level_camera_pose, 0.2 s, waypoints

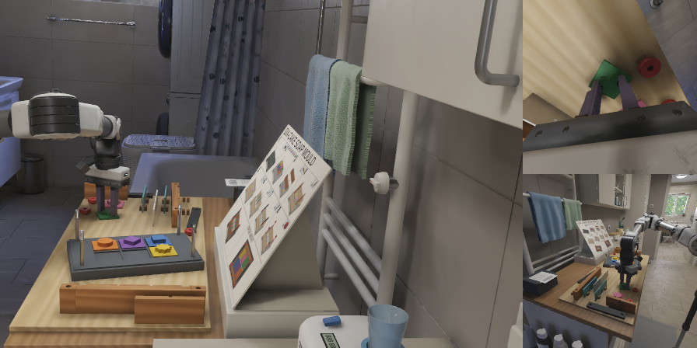R -381 519 1515, 0 100 1, -94 0 34, 28. Camera 552, 2 25 97, 100 -7 0
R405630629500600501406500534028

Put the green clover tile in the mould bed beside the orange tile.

R405628629500600501406500534000
